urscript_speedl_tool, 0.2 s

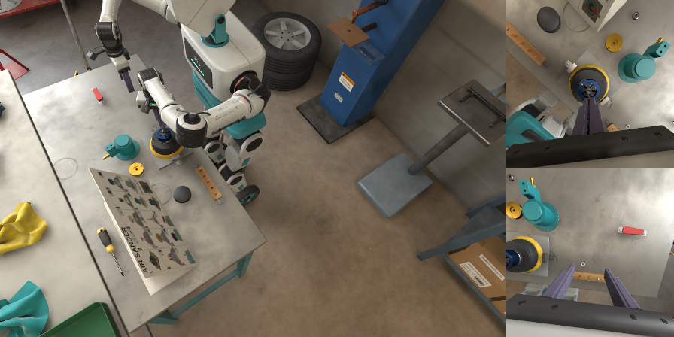R -457 1035 937, 0 100 0, -55 0 83, 70. L -286 1062 754, 0 100 0, -100 0 3, 2. Base. Camera 1203, 7 88 46, 100 -8 0

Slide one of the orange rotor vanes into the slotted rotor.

speedl(in_tool([0.000, 0.000, 0.000, 0.00, 0.00, 0.00]), a=5) # right
rq_move(115) # right
speedl(in_tool([0.004, 0.002, 0.005, 0.00, 0.00, -0.04]), a=5) # left
rq_move(255) # left
set_base([0.000, 0.000, 0.00])
